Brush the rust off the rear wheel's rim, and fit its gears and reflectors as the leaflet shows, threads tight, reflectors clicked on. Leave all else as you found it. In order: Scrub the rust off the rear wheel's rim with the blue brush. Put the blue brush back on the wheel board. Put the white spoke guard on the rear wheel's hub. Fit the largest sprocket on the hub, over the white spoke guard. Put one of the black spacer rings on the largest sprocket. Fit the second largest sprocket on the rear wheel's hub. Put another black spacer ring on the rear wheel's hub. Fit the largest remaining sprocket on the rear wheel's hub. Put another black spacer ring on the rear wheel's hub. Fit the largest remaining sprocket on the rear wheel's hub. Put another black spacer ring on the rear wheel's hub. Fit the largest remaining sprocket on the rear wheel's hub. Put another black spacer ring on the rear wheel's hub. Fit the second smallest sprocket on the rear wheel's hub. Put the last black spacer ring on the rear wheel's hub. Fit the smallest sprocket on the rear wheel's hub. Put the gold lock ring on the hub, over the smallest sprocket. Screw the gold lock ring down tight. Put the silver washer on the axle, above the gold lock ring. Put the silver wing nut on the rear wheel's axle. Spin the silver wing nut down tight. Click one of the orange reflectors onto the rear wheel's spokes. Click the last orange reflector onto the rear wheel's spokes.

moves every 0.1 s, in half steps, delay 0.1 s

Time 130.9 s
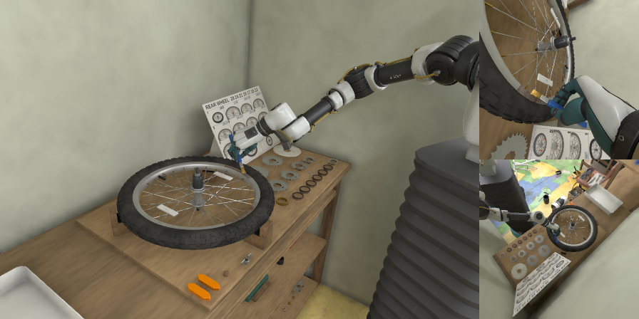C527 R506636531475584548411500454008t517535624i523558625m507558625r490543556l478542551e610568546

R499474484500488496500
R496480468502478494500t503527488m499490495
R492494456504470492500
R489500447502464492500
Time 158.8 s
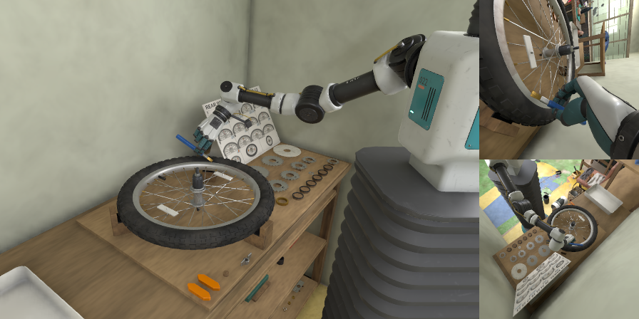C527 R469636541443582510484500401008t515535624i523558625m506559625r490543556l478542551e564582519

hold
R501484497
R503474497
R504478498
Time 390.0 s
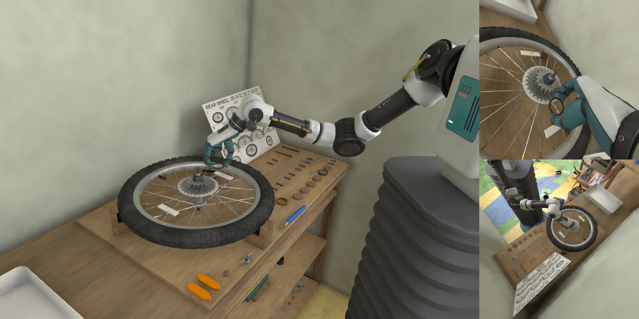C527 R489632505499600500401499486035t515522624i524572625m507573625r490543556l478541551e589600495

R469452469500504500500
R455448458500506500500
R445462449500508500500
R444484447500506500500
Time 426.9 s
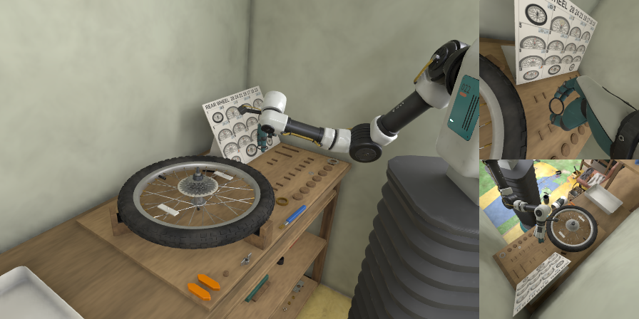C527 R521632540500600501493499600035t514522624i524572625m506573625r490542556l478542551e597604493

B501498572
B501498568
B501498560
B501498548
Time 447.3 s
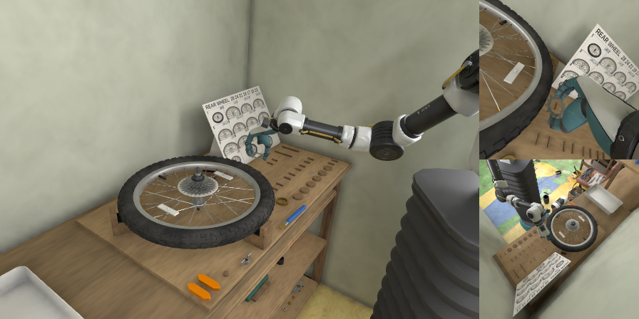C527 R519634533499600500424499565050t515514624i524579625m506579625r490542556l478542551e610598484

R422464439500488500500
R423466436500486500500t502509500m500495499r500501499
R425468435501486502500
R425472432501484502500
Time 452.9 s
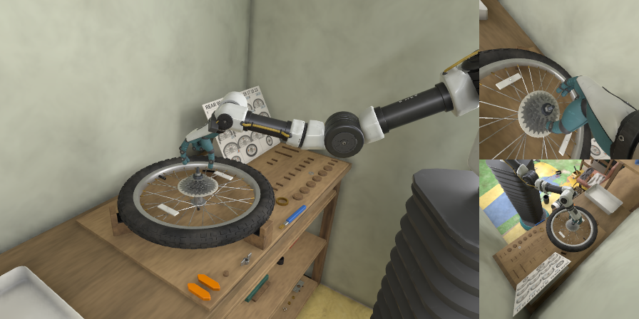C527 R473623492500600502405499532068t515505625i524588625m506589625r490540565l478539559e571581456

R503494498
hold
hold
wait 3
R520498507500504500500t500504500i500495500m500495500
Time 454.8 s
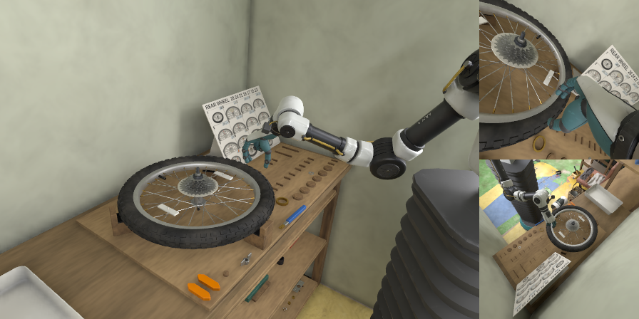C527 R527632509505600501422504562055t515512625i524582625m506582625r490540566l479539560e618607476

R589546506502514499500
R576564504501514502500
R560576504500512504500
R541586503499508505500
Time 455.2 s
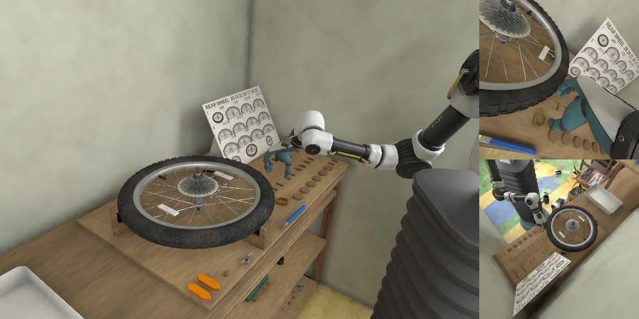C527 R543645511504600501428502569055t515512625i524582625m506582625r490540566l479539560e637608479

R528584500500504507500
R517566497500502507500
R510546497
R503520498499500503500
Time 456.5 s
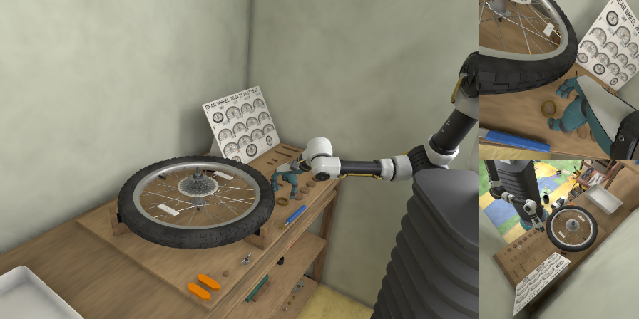C527 R547660511499600500429499571055t515512625i524582625m506582625r490540566l479539560e644610475

hold
hold
hold
R500510500
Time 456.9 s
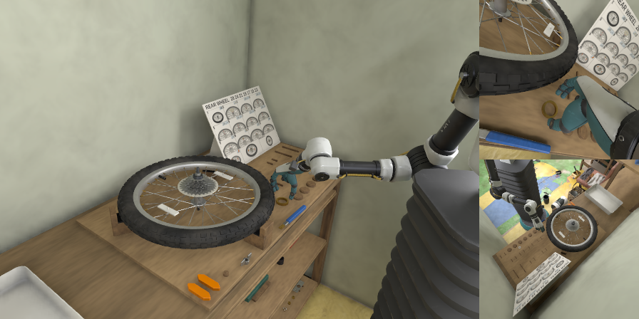C527 R547661511499600500429499571055t515512625i524582625m506582625r490540566l479539560e643610474

R500522500
R499526498
R497522499
R499520498
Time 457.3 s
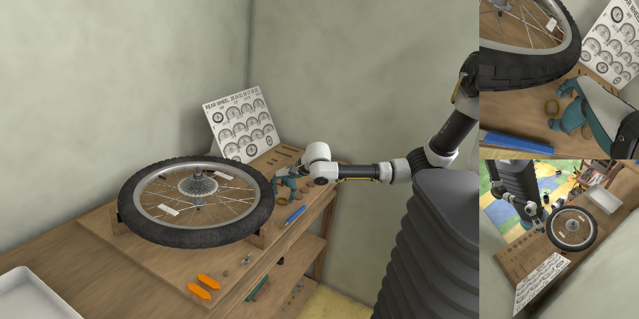C527 R547666511499600500429499571055t515512625i524582625m506582625r490540566l479539560e642611472

R499516498
R499510498
hold
R501498497
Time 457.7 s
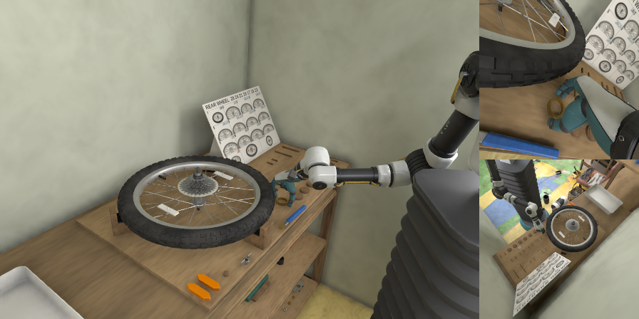C527 R546668511499600500429499571055t515512625i524582625m506582625r490540566l479539560e641612471

Rt500506500i500494500m500494500
Rt500512500i500488500m500488500
Ri500488500m500488500
Rt500510500i500495500m500495500
Rt500501499
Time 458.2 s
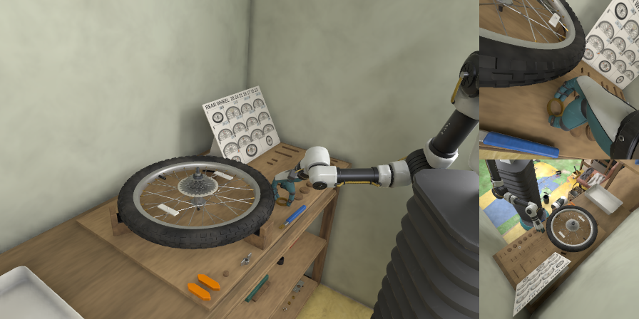C527 R546668511499600500429499571040t515518625i524572625m506573626r490540566l479539560e641612471

Rt501509498i500497499m500496498r500500499l500500499
Rt501516496i499493498m500492497r500500497l500500497
Rt501521495i499491498m500490497l501500497
R499496498r500500497
R499480498t501521495i499491498m499489497r500500497l501501497
R499464498t501520496
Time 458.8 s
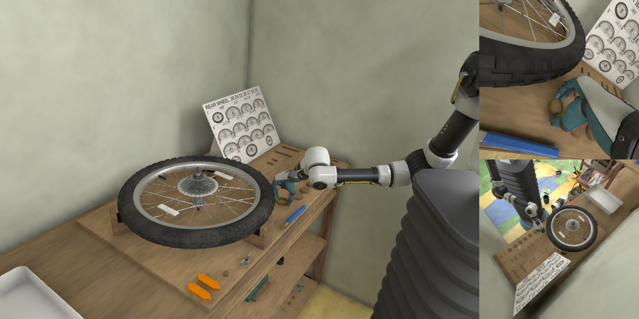C527 R546668511499600500429500571037t515520624i524571625m507573625r490540563l479539557e642612471

R498452501r500500497
R499444505r500500497l500500498
R495430512
R495418519r499501497l500500498
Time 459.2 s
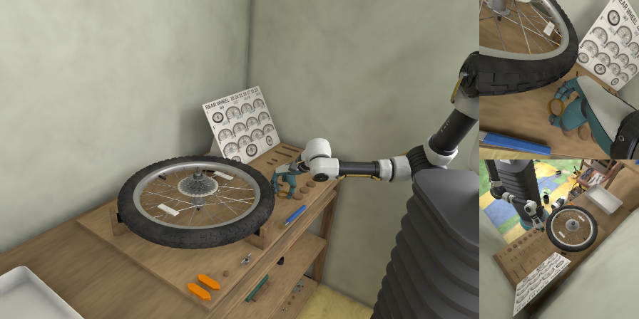C527 R546658512499600500429499571037t515520624i524571625m506572625r491540559l479540554e643609477

R494410522
R494412522
R494430517r500501499l500501499
R495450512
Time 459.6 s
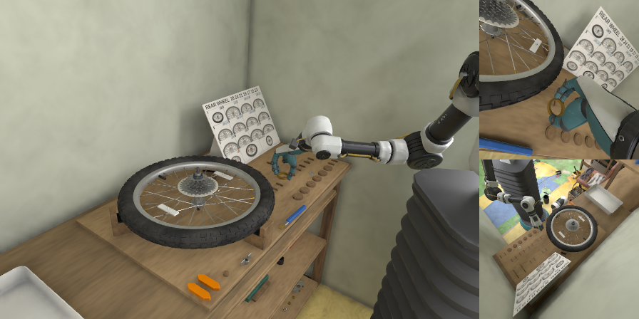C527 R545641517499600501429499571037t515520624i524571625m506572625r490541557l479540552e643601489

R498472504
Rm500489497r500501499l500501499
hold
hold
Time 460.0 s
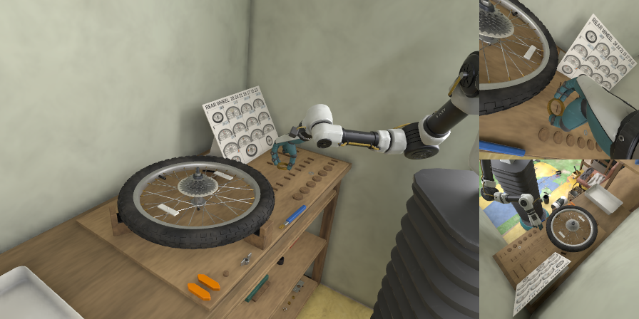C527 R545636518499600500429499571037t515520624i524571625m506572625r490542556l478542551e643599492

B500499503
B501496514
B501492528
B502489542
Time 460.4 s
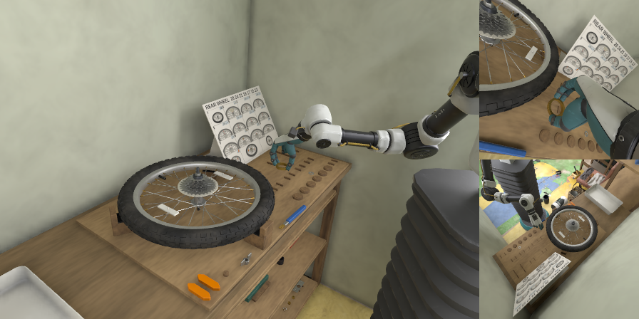C527 R541636516499600500427499569037t515520624i524571625m506572625r490542556l478542551e639599494

B503485555
B504483564
B504481570
B504480573
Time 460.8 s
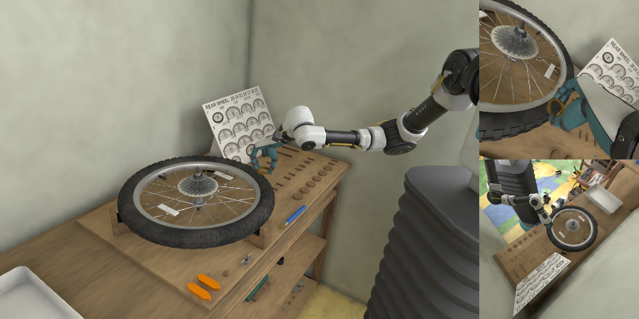C527 R521636505499600500417499556037t515520624i524571625m506572625r490542556l478542551e619599499

B504480573
B504482569
B504483562
B503486552
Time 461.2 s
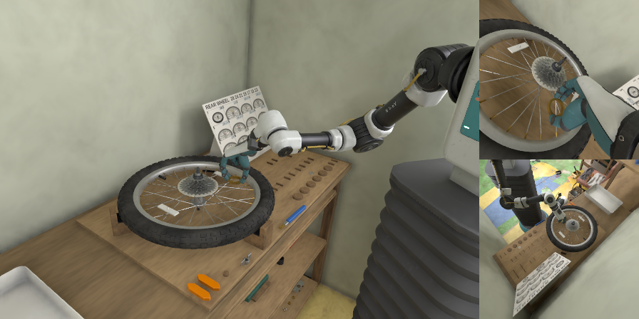C527 R498636486499600500407499537037t515520624i524571625m506572625r490542556l478542551e596599501

B502489540
B501493525
B501497510
hold
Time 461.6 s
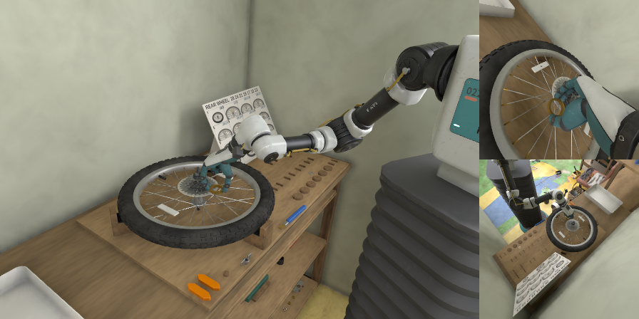C527 R488637475499600500404499527037t515520624i524571625m506572625r490542556l478542551e586599500

hold
hold
Rt500520495r500501500
hold
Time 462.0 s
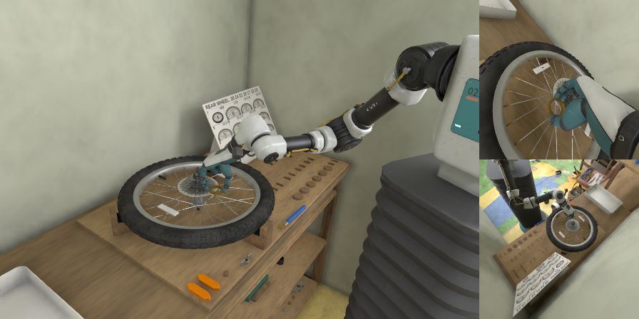C527 R488636475499600500404499527037t515520624i524571625m506572625r490542556l478542551e586599500

hold
hold
hold
R494480506
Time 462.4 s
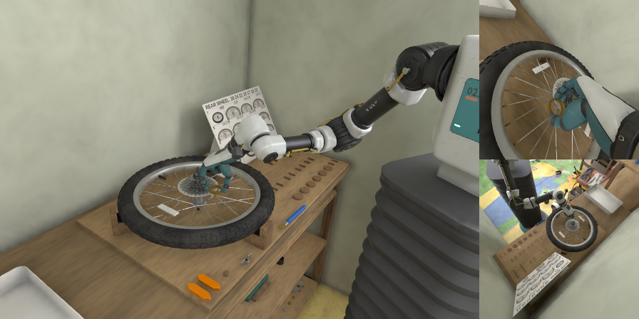C527 R488636475499600500404499527037t514520624i524571625m506572625r490543556l478542551e587599501

R482462518
R471444531
R461436543
R451442553
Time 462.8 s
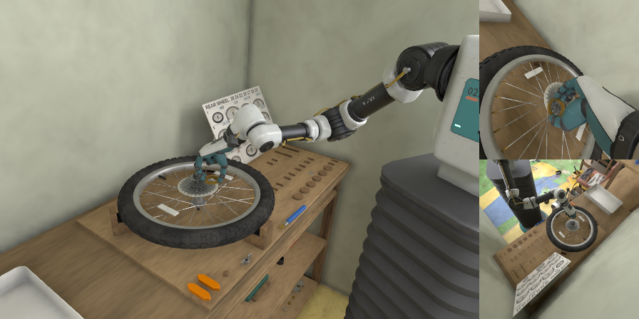C527 R483627482499600500404499527037t514520624i524571625m506572625r490543556l478542551e580588509

R447460557500498498500
R459490545
R476518524
R492534508
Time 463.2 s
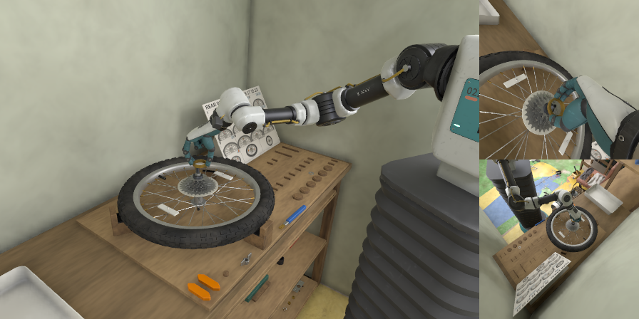C527 R474624491501600500403501526037t514520624i524571625m506572625r490543556l478542551e575584510

R498532500
R502520498
hold
hold
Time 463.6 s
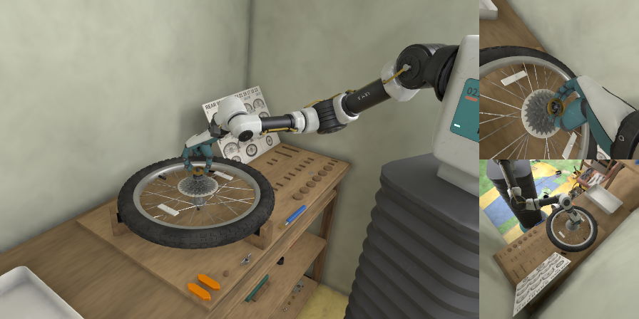C527 R473629492500600500403500526037t514520624i524571625m506572625r490543556l478542551e576587507

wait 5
Rt502519496i499490498m500488496
hold
hold
R500504498
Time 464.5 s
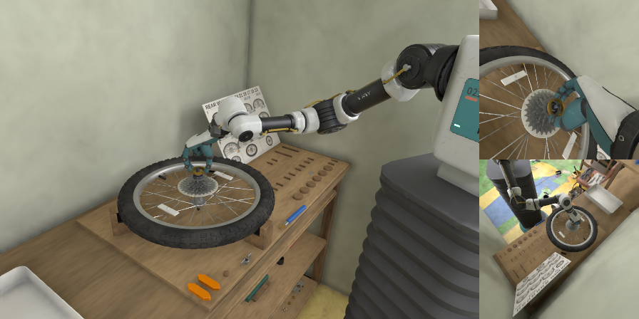C527 R474629492500600500403500526037t515520624i524570625m506572625r490543556l478542551e576587507

R498510496
R498512496
R498508498
R500506498
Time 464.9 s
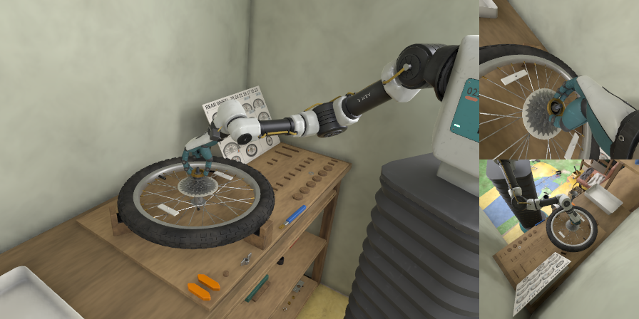C527 R473632491500600500403500526037t515520624i524570625m506572625r490543556l478542551e576590505

R502504498
hold
hold
hold
R502498498500528500500t502521495i498490498
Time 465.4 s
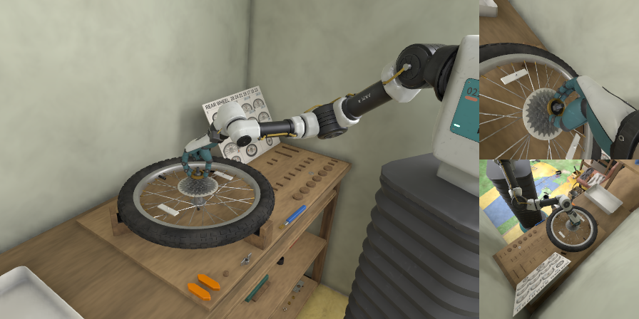C527 R473633491500600500403500526037t515520624i524570625m506572625r490543556l478542551e576590504

R502498498500558500500
R500498498500582500500
R500498498500594498500
R500498498502598498500
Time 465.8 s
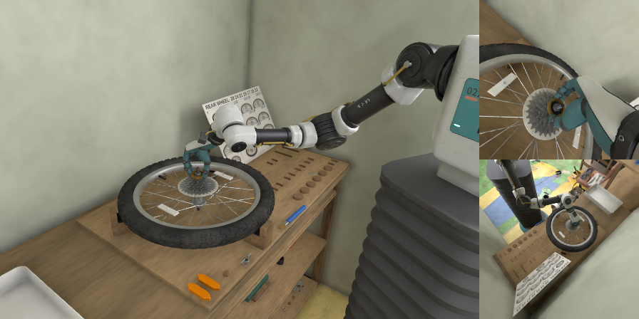C527 R473633492499600499424500565037t515520624i523570625m506572625r490543556l478542551e569599488

R502498500502600498500
R502498500500600500500
R502498498500598500500
R504498498500594498500
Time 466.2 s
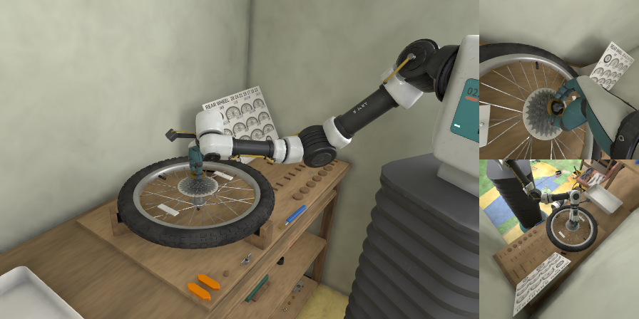C527 R473633492499600499485500599037t515520624i523570625m506572625r490543556l478542551e555596468

R504498498500588498500
R504496498500576498500
R504496498500560500500
R502498498500550500500t502520496
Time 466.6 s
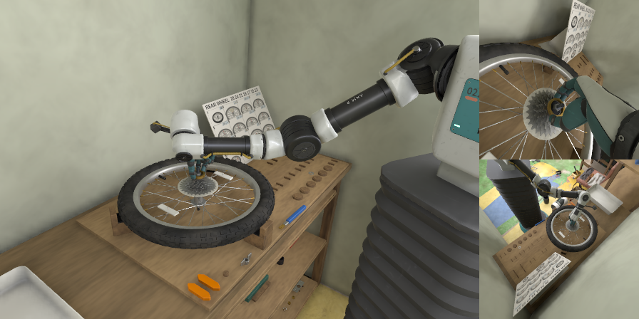C527 R473633492500600500543500590037t515520624i523570625m506572625r490543556l478542551e541582459

R504498496500536500500t501510498i500495499m500494498
Rt501500500i500501500m500500501
Rt501497500i500502500m500502500
Rt500495500i499504500m500504500
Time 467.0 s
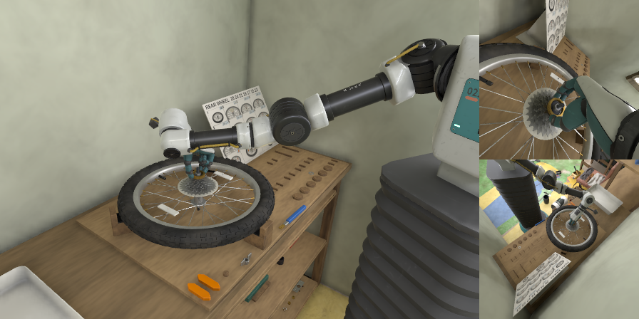C527 R473633492500600501560499580039t514519624i524572625m507574626r490543556l478542551e536574456

Rt500494500i500506500m500505499r500498502l500499502
R504496498t500497500i500506500r500497504l500499503
Rr500498506l501498506
Rt501501500i500501500m500500501l500499504
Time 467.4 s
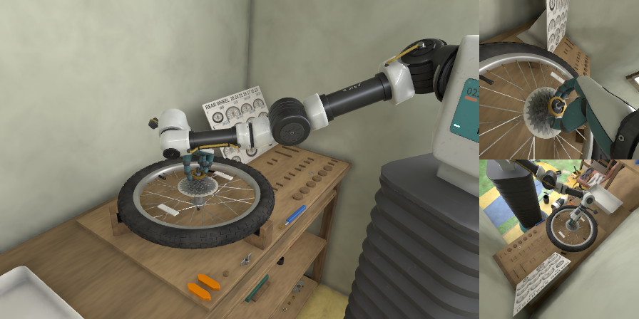C527 R472633492500600500560500580050t514514624i524578625m507579625r490541559l478541553e536574456

R506494500500490500500m500499500r500500503l500500503
R506496500500472500500r500500502l500500502
R506496498500460500500r500500502
R506496498500450500500r500500502
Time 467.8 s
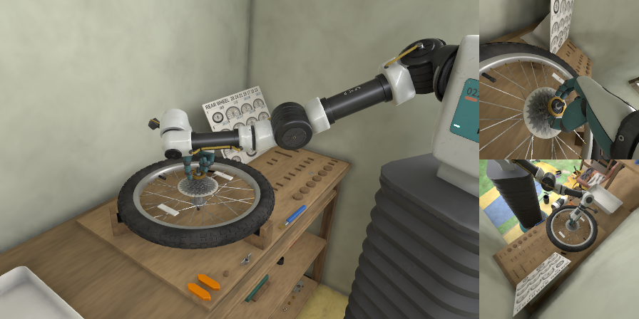C527 R473633492500600500549500587049t515515624i524579625m507578625r490540563l478540557e542583459

R504496498500434500500r500500502l501500501
R504496498500422500500r500500502
R502496498500412502500l500500501
R502496500500402502500l500499501
